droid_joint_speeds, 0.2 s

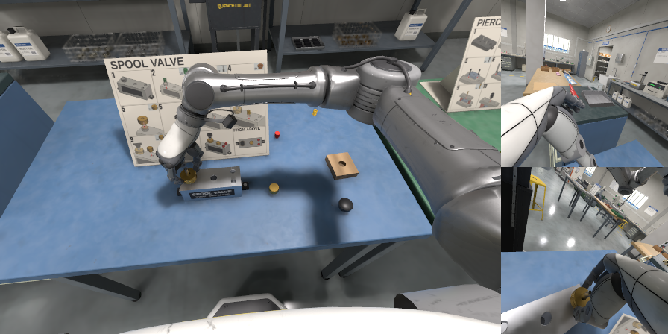R joints 75 25 -71 104 102 -64 -42, 471 122 88, 0 -2 -100, -62 78 -1, 20, tips 14 24 134, 17 73 136, 7 47 71, -11 45 63. L joints -29 81 58 144 -135 98 -57, 412 514 331, 75 6 -66, -7 -98 -18, 104, tips 9 10 133, 25 -112 135, 6 -113 135, -11 -113 131. Torso joints 739. Base. Head -6 54. Camera 126 -5 578, 58 -6 -81, -10 -100 0

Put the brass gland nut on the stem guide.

[-0.15, 0.33, -0.30, 0.75, -1.61, 0.75, 2.66, 0.95, -0.004, -0.005, 0.003, 0.000, 0.000, 0.000, 0.000, 0.000, -0.005, 0.000, 0.001, -0.007, 0.00, 0.01, 0.00, -0.01, 0.00, 0.00, 0.00, 0.00, 0.000, 0.000, 0.000, 0.000, 0.000, 0.000, 0.000, 0.000, 0.000, 0.000, 0.000, 0.000, -0.002, 0.000, 0.000, 0.00, 0.00, 0.00]
